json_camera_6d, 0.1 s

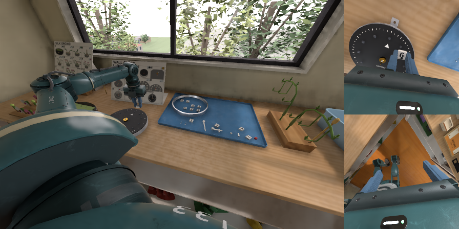R 447 117 -11, 0 79 62, 71 44 -56, 110. L -203 -57 704, 0 78 63, 98 11 -13, 21. Base. Head 45 38. Camera 489, 0 -79 -62
{"right": {"position": [0.447, 0.117, -0.011], "rotation": [0.707, -0.436, 0.557, 0.707, 0.437, -0.556], "gripper": 0.110}, "left": {"position": [-0.203, -0.057, 0.704], "rotation": [0.173, -0.619, 0.766, 0.985, 0.109, -0.134], "gripper": 0.021}, "base": [0.000, 0.000, 0.000], "head": [0.786, 0.664]}

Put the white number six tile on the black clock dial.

{"right": {"position": [0.447, 0.117, -0.012], "rotation": [0.707, -0.436, 0.556, 0.707, 0.437, -0.556], "gripper": 0.110}, "left": {"position": [-0.229, -0.036, 0.675], "rotation": [0.210, -0.628, 0.749, 0.978, 0.127, -0.168], "gripper": 0.009}, "base": [0.000, 0.000, 0.000], "head": [0.785, 0.664]}
